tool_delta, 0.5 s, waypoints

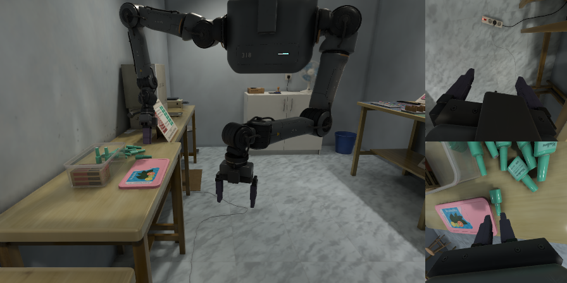R -315 328 1089, 0 94 -34, 2 34 94, 20. L 67 394 665, 0 100 0, -95 0 31, 94. Base. Camera 408, 0 29 96, 100 1 0

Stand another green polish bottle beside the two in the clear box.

R497506564500500501500 L500500500 B500500500
